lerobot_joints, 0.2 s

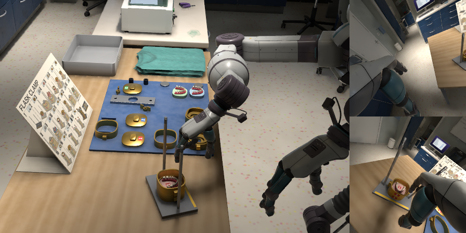R joints 104 27 -81 116 44 -85 73, 672 92 123, 2 1 -100, 97 24 2, 56, tips 21 7 153, 22 112 155, 8 54 93. L joints 83 111 -38 136 81 -73 58, 476 492 322, 1 0 -100, -92 -39 -1, 119, tips 22 14 152, 30 -130 154, 6 -130 154. Torso joints 435. Base. Camera 792 1243 1019, -4 -84 -54, -100 2 4
{"right_j1.pos": 104.4, "right_j2.pos": 26.9, "right_j3.pos": -81.4, "right_j4.pos": 115.8, "right_j5.pos": 44.2, "right_j6.pos": -85.4, "right_j7.pos": 72.5, "right_grip.pos": 47, "right_thumb_x.pos": 21.3, "right_thumb_y.pos": 7.1, "right_thumb_z.pos": 153.2, "right_index_x.pos": 21.7, "right_index_y.pos": 112.4, "right_index_z.pos": 154.7, "right_middle_x.pos": 8.2, "right_middle_y.pos": 54.4, "right_middle_z.pos": 92.6, "left_j1.pos": 82.7, "left_j2.pos": 110.8, "left_j3.pos": -37.9, "left_j4.pos": 135.8, "left_j5.pos": 81.1, "left_j6.pos": -72.7, "left_j7.pos": 57.8, "left_grip.pos": 100, "left_thumb_x.pos": 21.5, "left_thumb_y.pos": 13.7, "left_thumb_z.pos": 151.9, "left_index_x.pos": 29.9, "left_index_y.pos": -129.6, "left_index_z.pos": 153.6, "left_middle_x.pos": 5.8, "left_middle_y.pos": -130.1, "left_middle_z.pos": 154.5, "t1.pos": 435.2, "forward.pos": 0.0, "left.pos": 0.0, "turn_left.pos": 0.0}

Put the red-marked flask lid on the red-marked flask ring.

{"right_j1.pos": 104.4, "right_j2.pos": 31.4, "right_j3.pos": -81.1, "right_j4.pos": 119.2, "right_j5.pos": 44.8, "right_j6.pos": -86.4, "right_j7.pos": 73.3, "right_grip.pos": 37, "right_thumb_x.pos": 22.8, "right_thumb_y.pos": 17.5, "right_thumb_z.pos": 143.6, "right_index_x.pos": 21.7, "right_index_y.pos": 104.3, "right_index_z.pos": 152.8, "right_middle_x.pos": 8.2, "right_middle_y.pos": 54.4, "right_middle_z.pos": 92.5, "left_j1.pos": 82.7, "left_j2.pos": 110.7, "left_j3.pos": -37.6, "left_j4.pos": 135.7, "left_j5.pos": 81.2, "left_j6.pos": -73.0, "left_j7.pos": 57.7, "left_grip.pos": 100, "left_thumb_x.pos": 21.5, "left_thumb_y.pos": 13.7, "left_thumb_z.pos": 151.9, "left_index_x.pos": 29.9, "left_index_y.pos": -129.6, "left_index_z.pos": 153.6, "left_middle_x.pos": 5.8, "left_middle_y.pos": -130.1, "left_middle_z.pos": 154.5, "t1.pos": 433.8, "forward.pos": 0.2, "left.pos": -0.1, "turn_left.pos": 0.0}
